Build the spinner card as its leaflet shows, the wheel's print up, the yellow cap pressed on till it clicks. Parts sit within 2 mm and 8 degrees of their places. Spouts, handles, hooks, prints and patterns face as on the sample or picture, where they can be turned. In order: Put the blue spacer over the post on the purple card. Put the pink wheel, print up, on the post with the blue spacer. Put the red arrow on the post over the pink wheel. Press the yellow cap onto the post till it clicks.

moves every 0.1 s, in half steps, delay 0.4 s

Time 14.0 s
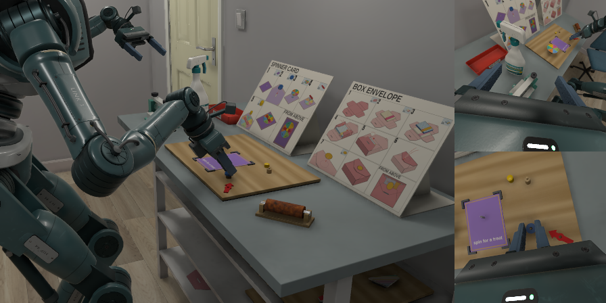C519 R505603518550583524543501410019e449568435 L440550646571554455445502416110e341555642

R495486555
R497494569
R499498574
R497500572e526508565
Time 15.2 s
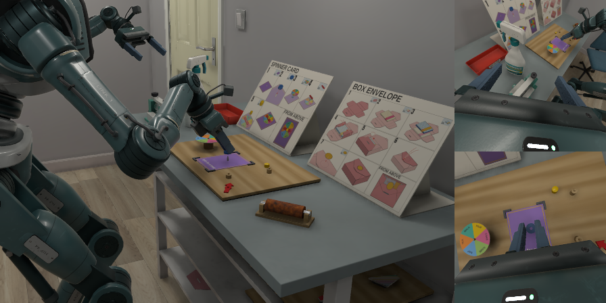C519 R504598545550583524542500409019e461570460 L440550646571554455445502416110e341555642

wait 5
R499502501e504496499
R498504504e510492499
R500504503e511490498
R500504500e507490496
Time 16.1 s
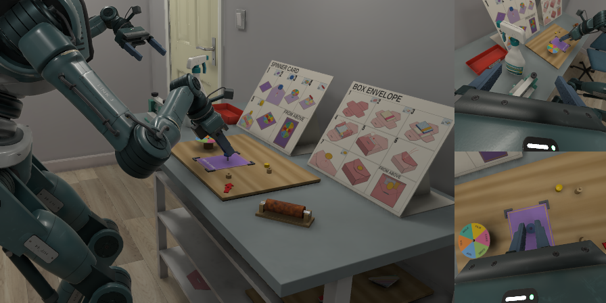C519 R504600546550583524543500409019e462570461 L440550646571554455445502416110e341555641

R500506500e503494497
R500508500
hold
hold
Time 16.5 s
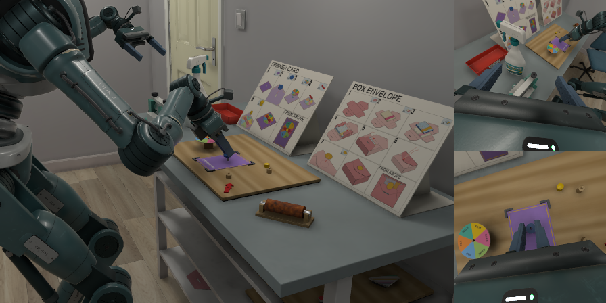C519 R504601546550583524542500409019e463569460 L440550646571554455445502416110e341556642

hold
hold
hold
hold
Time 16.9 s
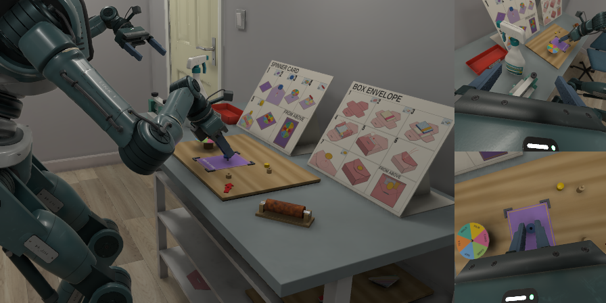C519 R504602546551583524543500409019e464568460 L440550646571554455445502416110e340555641

hold
R499500501
R499498501
R501500501
R501504501
hold
R500504500
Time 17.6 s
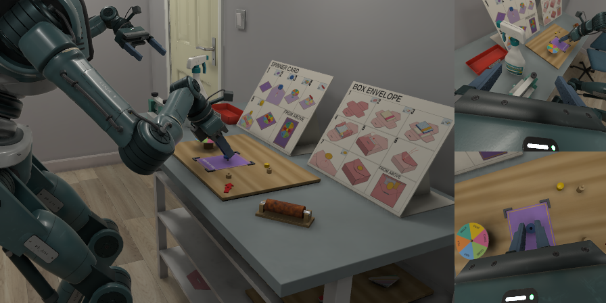C519 R504602546550583524542500409019e464568460 L440550646571554455445502416110e340555641

hold
hold
hold
hold
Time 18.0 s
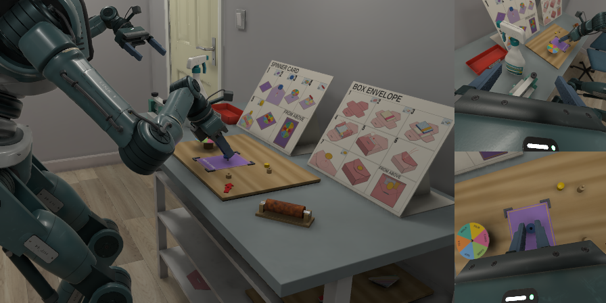C519 R504602547550583524542500409019e464568460 L440550646571554455445502416110e340555641

hold
R500500500
R500498500
R500500500
R500502500
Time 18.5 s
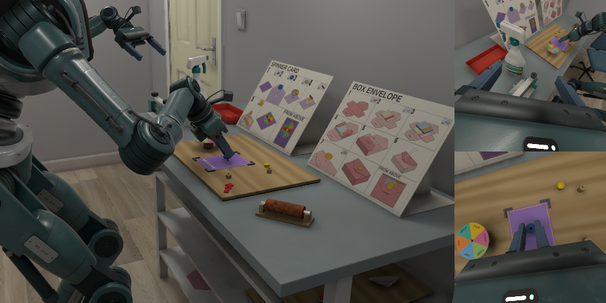C519 R504602547550583524543500409019e464568460 L440550646571554455445502416110e341555641

R501504501
hold
hold
hold
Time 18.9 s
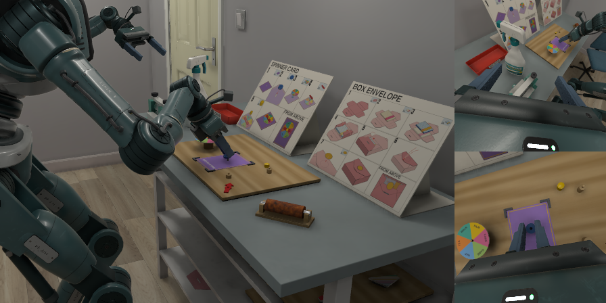C519 R504602547550583524543500409019e464568460 L440550646571554455445502416110e341555641

hold
hold
hold
hold
hold
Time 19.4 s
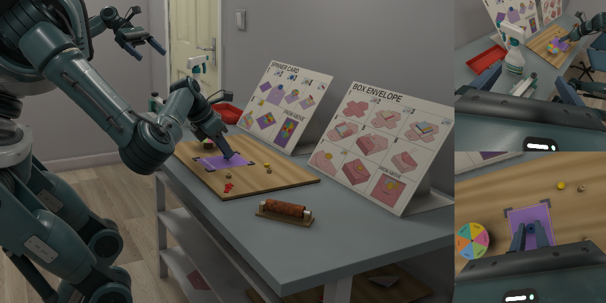C519 R504602547550583524542500409019e464568460 L440550646571554455445502416110e341555641

hold
R500502500
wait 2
R500500500
R500498500
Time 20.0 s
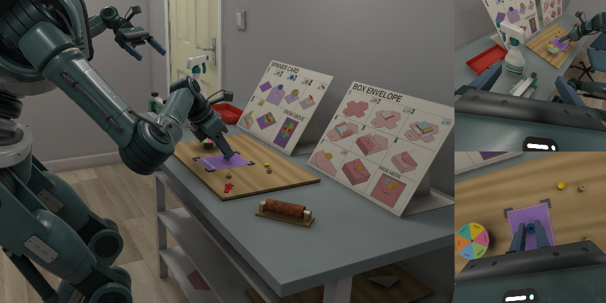C519 R504602547550583524542500409019e464568460 L440550646571554455445502416110e341555641

R500500500
R501502499
R501504501
hold
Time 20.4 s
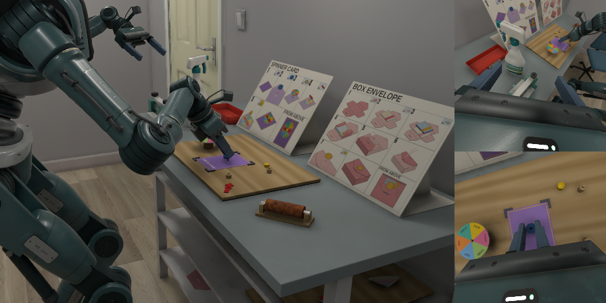C519 R504602547550583524542500409019e464568460 L440550646571554455445502416110e341555641

hold
hold
hold
R500502500
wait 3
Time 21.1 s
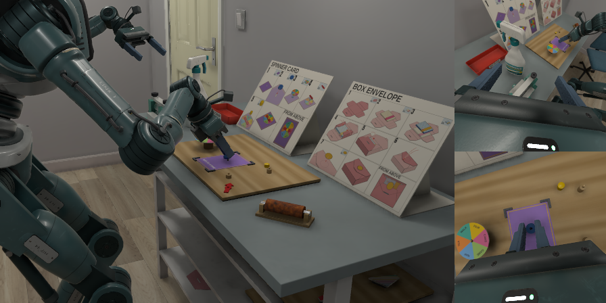C519 R504602547550583524542500409019e464568460 L440550646571554455445502416110e341555641

hold
hold
R500500500
R501496501
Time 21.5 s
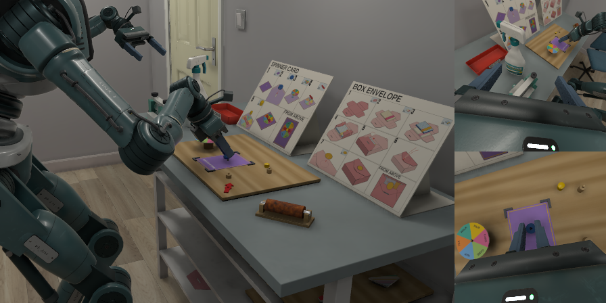C519 R504602547551583524543500409019e464568460 L440550646571554455445502416110e341555641

R501498501
R503502500
R500502500
R499502499
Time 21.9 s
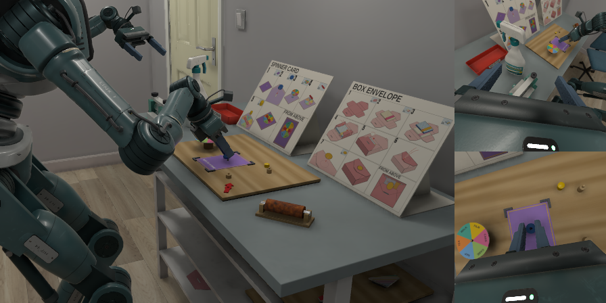C519 R504602547550583524543500409019e464568460 L440550646571554455445502416110e341555641

R499504499
R500506500
hold
hold
hold
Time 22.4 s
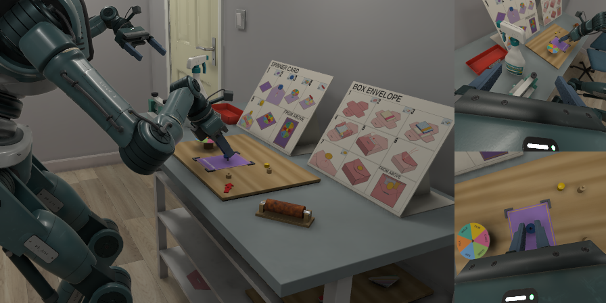C519 R504602547551583524543500409019e464568460 L440550646571554455445502416110e341555641

hold
hold
hold
hold
R501498501
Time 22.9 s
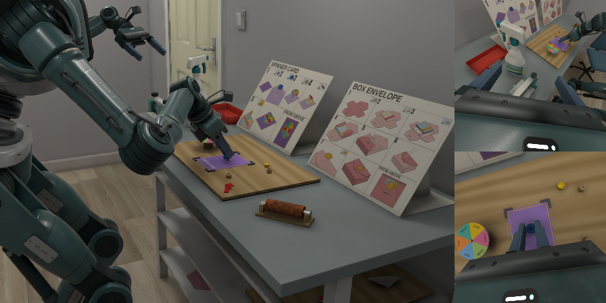C519 R504602547550583524542500409019e464568460 L440550646571554455445502416110e341555641

R501492501
R501490501
R501490501
R501494504
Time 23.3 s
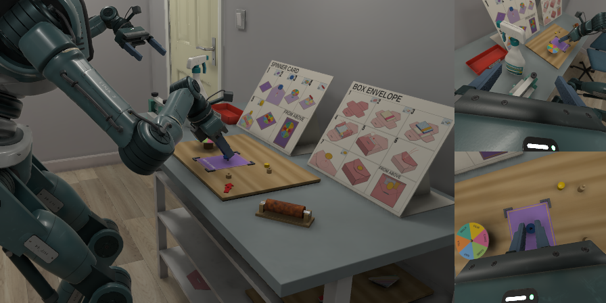C519 R504602547550583524542500409019e464568460 L440550646571554455445502416110e341555641

R501498504
R500500503
R501500501
hold
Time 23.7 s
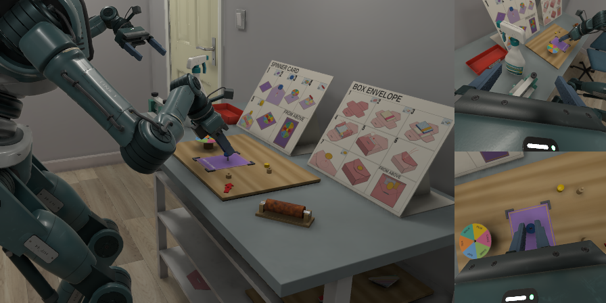C519 R504600547550583524543500409019e464568461 L440550646571554455445502416110e341555641

hold
hold
hold
hold
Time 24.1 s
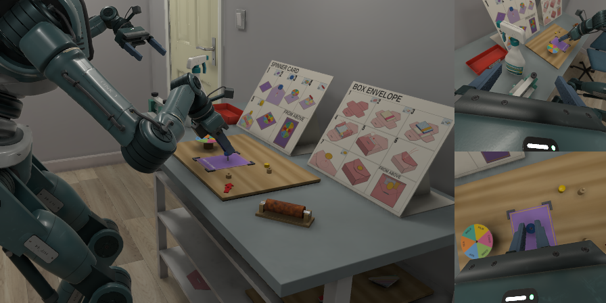C519 R504600548550583524543500409019e464568461 L440550646571554455445502416110e341555641

hold
R500502500
R500506500
R499510499
R500510500
R500510500
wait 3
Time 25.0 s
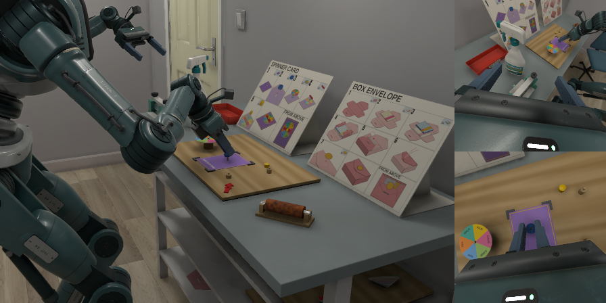C519 R504601548550583524543500410019e464568461 L440550646571554455445502416110e341555641

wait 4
R500506500
R500512500500500500510
R500510500500500500507
hold
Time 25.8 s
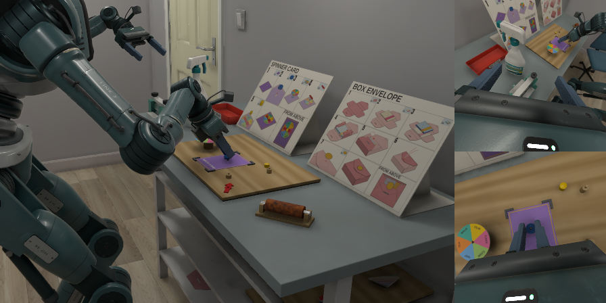C519 R504603548550583524543500409019e464568461 L440550646571554455445502416110e341555641

hold
R500496500
R500486500
R500472500500496500540
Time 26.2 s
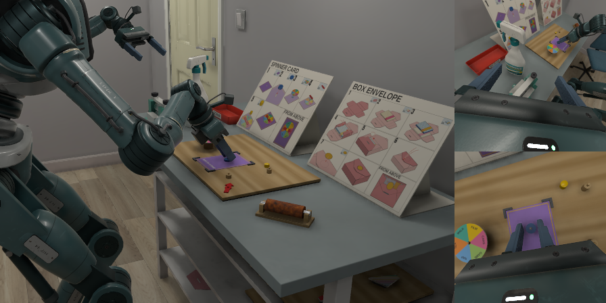C519 R504604548550583524542500409026e463569461 L440550646571554455445502416110e341555641

R495458507501486499540
R491452516501476499540
R479458540500470497540
R465472560500470497540
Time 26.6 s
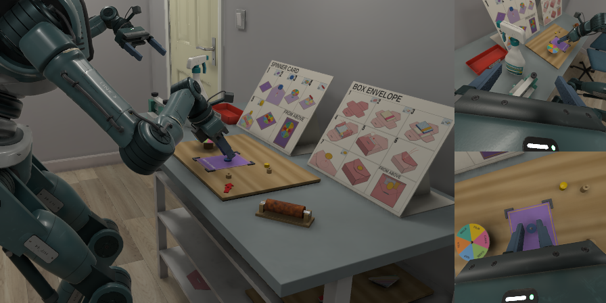C519 R504602548550583524543500410026e464569461 L440550646571554455445502416110e341555641

R458486573501470499533
R458498573500470500500
R462502563501472499500
R469502552503472500500
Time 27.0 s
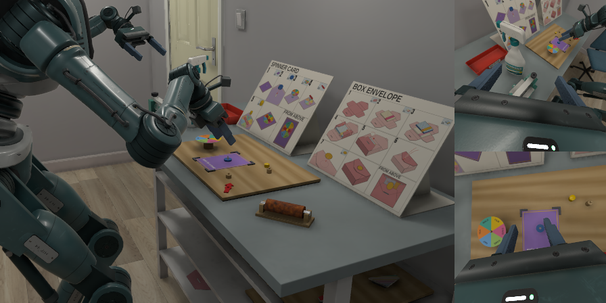C519 R501593554546582534559500419058e467565461 L440550646571554455445502416110e341555641

R478504538503478500500
R486504526501484499500
R492504512
R497502503500498500500
